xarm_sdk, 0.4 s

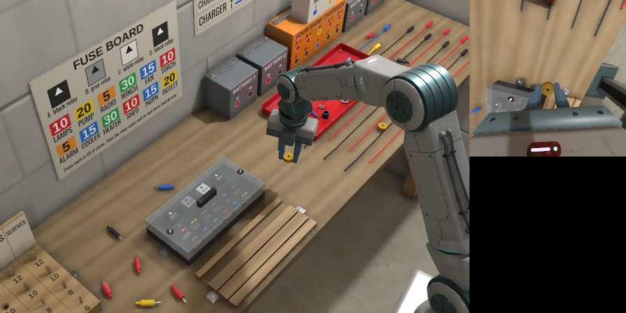R 547 -218 109, 0 0 -100, -97 -23 0, 25. Base. Camera 124 705 1150, 37 -59 -72, -84 -54 1
arm.set_servo_cartesian([546.5, -218.3, 109.0, -179.8, -0.2, -76.8])
arm.set_gripper_position(193)
base.move(0.0, 0.0, 0.0)

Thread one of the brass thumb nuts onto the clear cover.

arm.set_servo_cartesian([587.3, -119.4, 108.7, -179.5, -0.2, -49.0])
arm.set_gripper_position(1)
